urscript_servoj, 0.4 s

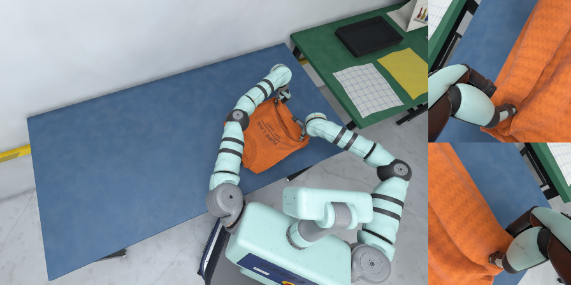R joints 113 33 -87 86 115 -103 138, 557 5 894, -24 13 -96, 84 -47 -27, 4, tips 8 33 103, 14 48 105, 4 50 105. L joints 98 38 -64 41 125 -93 -12, 692 163 895, -12 24 -96, -45 85 27, 1, tips 18 -34 103, 16 -49 106, 4 -46 104. Torso joints 153. Base. Camera -37 256 1821, 40 11 -91, 39 -92 6
servoj([1.9784, 0.5776, -1.5259, 1.4972, 2.0020, -1.7982, 2.4156]) # right
rq_move(243) # right
set_thumb([0.008, 0.033, 0.103]) # right
set_index([0.014, 0.048, 0.105]) # right
set_middle([0.004, 0.050, 0.105]) # right
servoj([1.7084, 0.6606, -1.1205, 0.7192, 2.1780, -1.6220, -0.2083]) # left
rq_move(252) # left
set_thumb([0.018, -0.034, 0.103]) # left
set_index([0.016, -0.049, 0.106]) # left
set_middle([0.004, -0.046, 0.104]) # left
set_torso([0.153])
set_base([0.000, 0.000, 0.0000])

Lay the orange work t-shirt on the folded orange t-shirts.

servoj([1.9340, 0.5844, -1.4967, 1.4680, 1.9818, -1.8002, 2.3759]) # right
rq_move(255) # right
set_thumb([0.016, 0.059, 0.090]) # right
set_index([0.017, 0.031, 0.097]) # right
set_middle([0.004, 0.041, 0.101]) # right
servoj([1.7381, 0.5587, -1.1253, 0.5408, 2.1654, -1.6394, -0.2783]) # left
rq_move(255) # left
set_thumb([0.017, -0.060, 0.090]) # left
set_index([0.016, -0.028, 0.096]) # left
set_middle([0.004, -0.039, 0.101]) # left
